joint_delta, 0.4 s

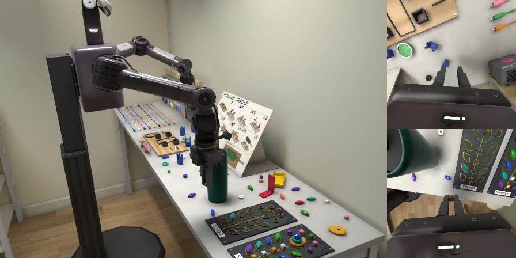R joints 58 105 -78 88 -71 9 61, 275 -634 944, 0 1 -100, 24 -97 -1, 12. L joints 101 31 -126 79 -62 15 113, 559 224 918, 0 0 -100, 43 90 0, 28. Torso joints 779. Base. Camera -103 -1484 1460, 35 88 -33, 92 -39 -5

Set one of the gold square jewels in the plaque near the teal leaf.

R454338485214543533502489 L500501500501500500500500 B500500500
